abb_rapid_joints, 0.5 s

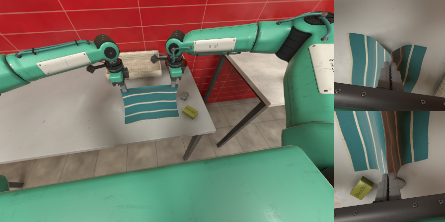R joints 103 31 -106 100 -81 78 -23, 588 -113 130, 2 1 -100, 100 0 2, 2. L joints 94 36 -93 101 92 -87 -25, 589 139 131, 2 -1 -100, 100 1 2, 2. Torso joints 569. Base. Head -9 54. Camera 128 -10 550, 57 -9 -82, -15 -99 0
T_ROB_R: MoveAbsJ [103.4,31.2,-105.9,100.1,-81.5,78.5,-23.2], vmax, fine, tool0;
T_ROB_R: g_MoveTo 2.2;
T_ROB_L: MoveAbsJ [94.0,35.7,-93.4,100.9,91.9,-87.4,-24.6], vmax, fine, tool0;
T_ROB_L: g_MoveTo 2.4;
Set_torso [569.4];
Set_base [0.0,0.0,0.0];
Set_head [-8.5,54.5];

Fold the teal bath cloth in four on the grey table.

T_ROB_R: MoveAbsJ [107.5,28.8,-102.9,94.9,-78.4,83.0,-26.4], vmax, fine, tool0;
T_ROB_R: g_MoveTo 0.0;
T_ROB_L: MoveAbsJ [98.3,35.4,-90.2,97.2,94.0,-91.9,-27.9], vmax, fine, tool0;
T_ROB_L: g_MoveTo 1.0;
Set_base [0.0,-0.1,0.0];
Set_head [-8.4,54.4];
